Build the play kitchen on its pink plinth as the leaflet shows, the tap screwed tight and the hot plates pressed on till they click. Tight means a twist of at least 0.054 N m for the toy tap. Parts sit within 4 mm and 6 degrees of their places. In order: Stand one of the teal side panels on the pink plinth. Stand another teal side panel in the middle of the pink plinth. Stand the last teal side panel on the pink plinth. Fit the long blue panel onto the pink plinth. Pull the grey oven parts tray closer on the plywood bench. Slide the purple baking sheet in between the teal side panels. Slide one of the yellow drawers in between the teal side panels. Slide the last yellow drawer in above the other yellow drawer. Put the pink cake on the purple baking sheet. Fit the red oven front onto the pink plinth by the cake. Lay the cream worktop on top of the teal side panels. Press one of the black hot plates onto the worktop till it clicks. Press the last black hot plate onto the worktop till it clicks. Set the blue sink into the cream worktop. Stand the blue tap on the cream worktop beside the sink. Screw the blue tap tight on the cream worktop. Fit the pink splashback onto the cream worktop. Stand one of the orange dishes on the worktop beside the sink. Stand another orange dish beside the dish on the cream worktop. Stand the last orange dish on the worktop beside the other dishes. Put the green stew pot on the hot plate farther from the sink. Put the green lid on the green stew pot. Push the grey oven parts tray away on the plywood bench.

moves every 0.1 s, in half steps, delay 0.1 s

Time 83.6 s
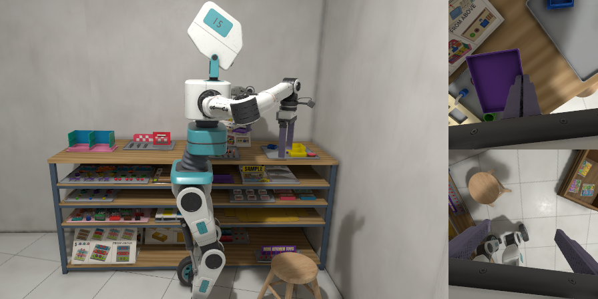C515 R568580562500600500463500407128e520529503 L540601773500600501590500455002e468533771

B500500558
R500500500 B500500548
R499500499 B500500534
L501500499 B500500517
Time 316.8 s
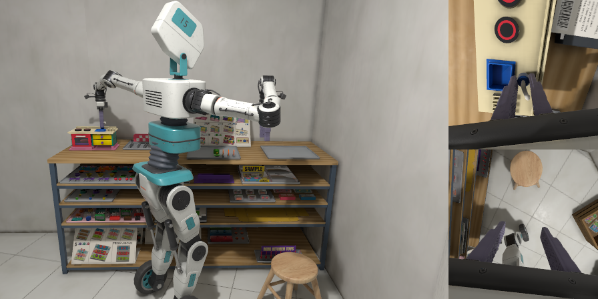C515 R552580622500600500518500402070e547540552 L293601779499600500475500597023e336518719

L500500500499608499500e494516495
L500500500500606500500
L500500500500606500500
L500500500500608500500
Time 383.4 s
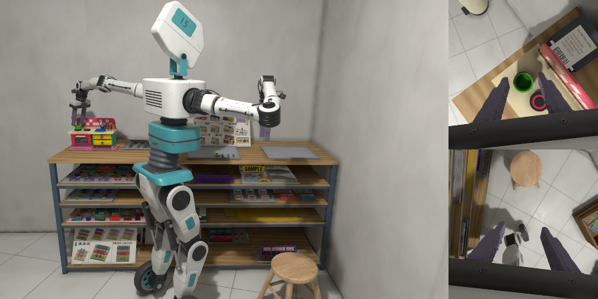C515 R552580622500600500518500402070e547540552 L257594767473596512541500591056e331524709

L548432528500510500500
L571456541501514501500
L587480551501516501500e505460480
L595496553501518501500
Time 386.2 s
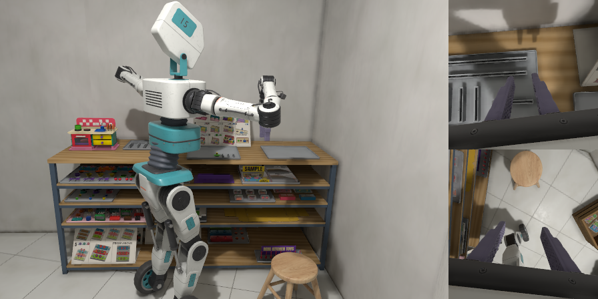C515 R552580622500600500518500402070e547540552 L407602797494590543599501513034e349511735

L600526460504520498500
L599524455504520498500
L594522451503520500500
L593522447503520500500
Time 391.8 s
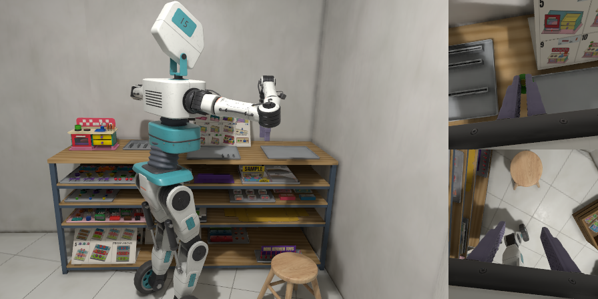C515 R552580622500600500518500402070e547540552 L435608786496585552600500508011e363538751

L404476544500474503500
L401474542500474500500
L399474538500474500500
L399474535500474500500e457476458
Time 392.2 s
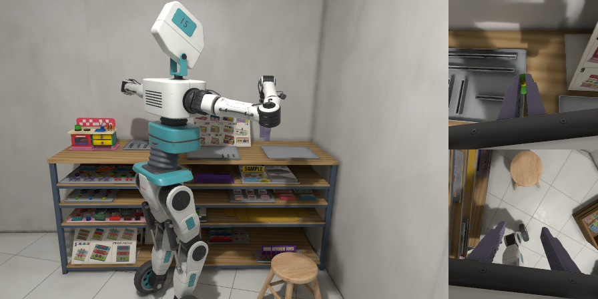C515 R552580622500600500518500402070e547540552 L413602796485585550596500528011e352530742

L399474532501474501500
L399474526501474501500
L396474521500474500500
L394474517500474500500
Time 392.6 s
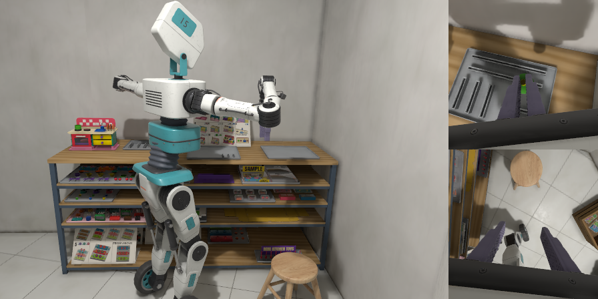C515 R552580622500600500518500402070e547540552 L390596802476585547589500546011e344524733

L396474512500474503500
L394474508500474503500e477488463
L393474504500474500500e479490461
L394474500500472500500e480488463
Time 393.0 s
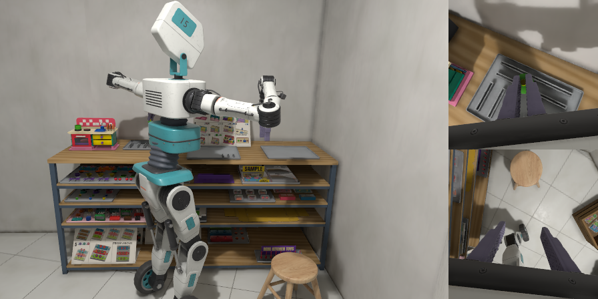C515 R552580622500600500518500402070e547540552 L367591804467585541578500563011e338520723

L394472494501472501500e485490467
L395474490500474500500
L395474487500474500500
L396474485500474503500
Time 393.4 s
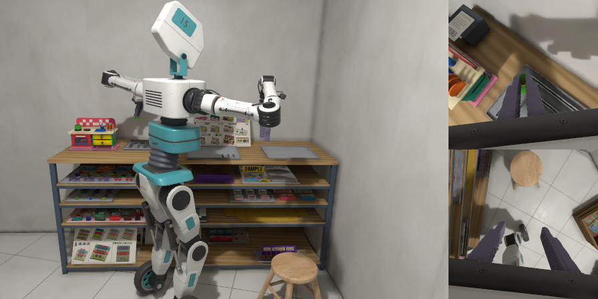C515 R552580622500600500518500402070e547540552 L343585803460585533563500578011e334518715

L398474484500474503500
L397476481500474500500e492498479
L396482474500474500500e492500479
L396492468500474500500e494498480
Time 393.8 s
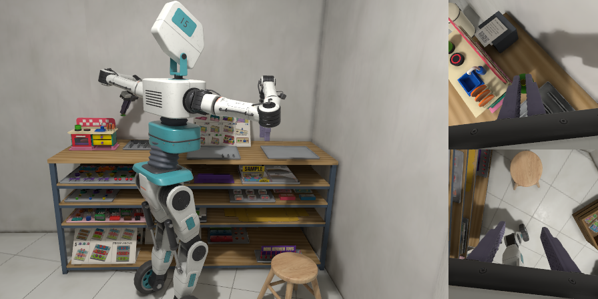C515 R552580622500600500518500402070e547540552 L320579798454585524546500589011e333516709

L397496464500474503500e494500480
L400498461500474503500
L399498458501474501500
L402500455500474500500
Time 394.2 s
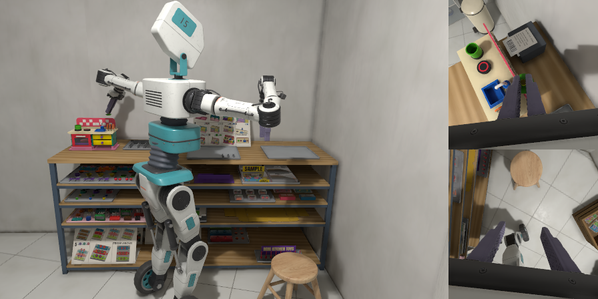C515 R552580622500600500518500402070e547540552 L297578790449585514527500596011e331516705

L405500452500476500500
L405500450501476501500e494512492
L406510448500476503500e494518500
L413522449499478501500e497518506
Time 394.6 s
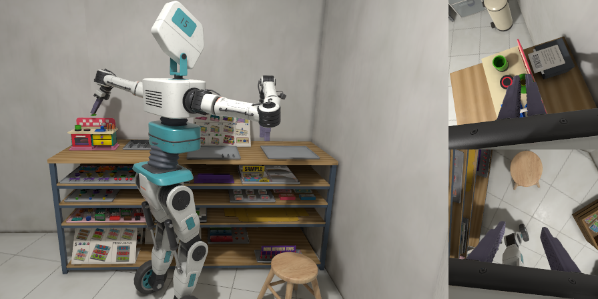C515 R552580622500600500518500402070e547540552 L276578778448585504508500600011e331517703

L426536456500480500500e497524509
L441546464501484501500e496530507
L460540476500490503500
L477524484499494501500
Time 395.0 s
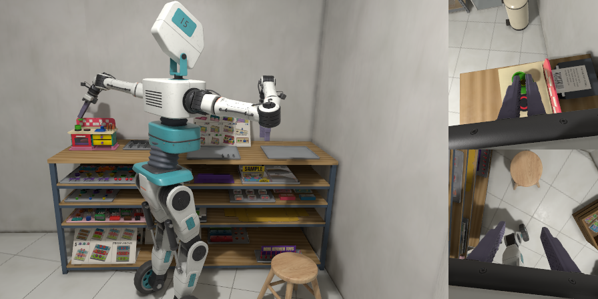C515 R552580622500600500518500402070e547540552 L259586768448585496493500600011e330522705

L488510492
hold
hold
hold
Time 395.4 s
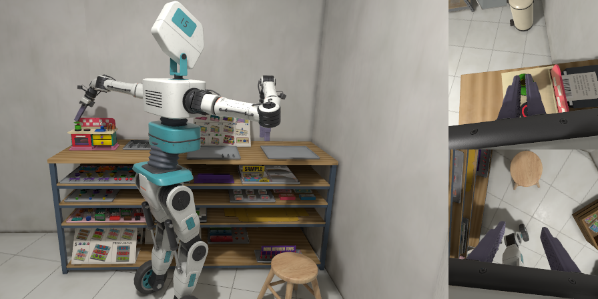C515 R552580622500600500518500402070e547540552 L256589766448585494490500600011e330524705

L503506500
L503514500
L500518500
L501518501
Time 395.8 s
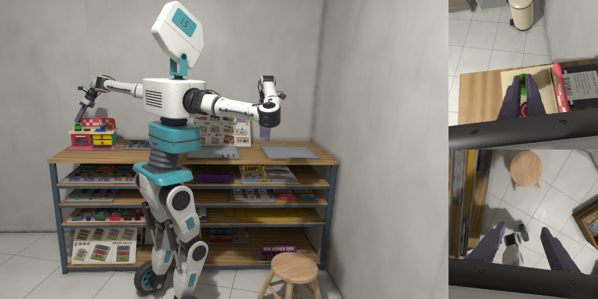C515 R552580622500600500518500402070e547540552 L256591766448585494490501600011e330525705

L501514501
L500510500
L499506499
L501504499
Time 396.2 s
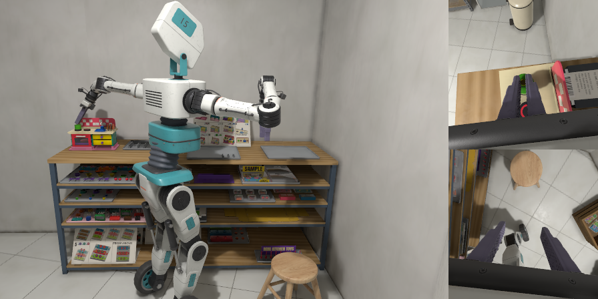C515 R552580622500600500518500402070e547540552 L256594766447585495490500600011e330526706

hold
hold
hold
L500504500499500499517
hold
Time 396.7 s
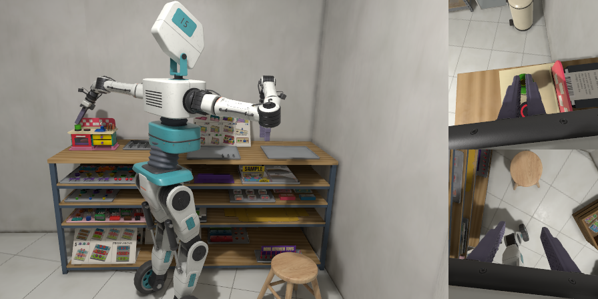C515 R552580622500600500518500402070e547540552 L256594766447585495490500600011e330526705

hold
hold
L500502500
hold
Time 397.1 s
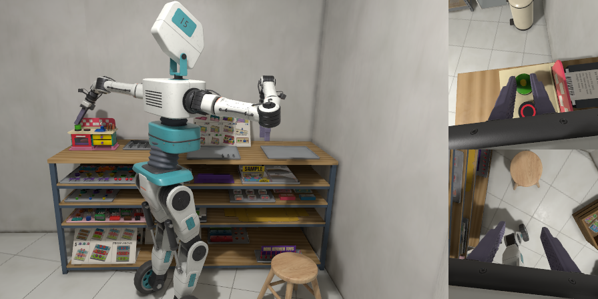C515 R552580622500600500518500402070e547540552 L256594766447585494490501600028e330526706

L500496500
L500488500
L506476500500500500512
L525466499
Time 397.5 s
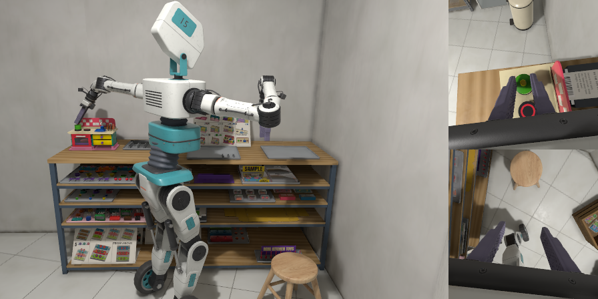C515 R552580622500600500518500402070e547540552 L256592766448585494490501600028e330526706

L551464501501502499500
L578474501500504497500
L598488501499506499500e496478463
L606496500499506499500e498482470
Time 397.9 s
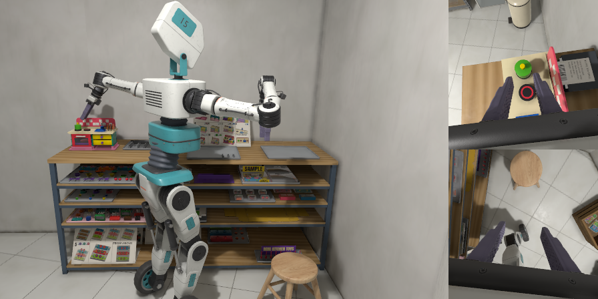C515 R552580622500600500518500402070e547540552 L270586766448585496493501600040e329519700

L608496502500506497500e499484480
L608496502498506496500e501488490
L608496502497506497500
L608496502497506497500
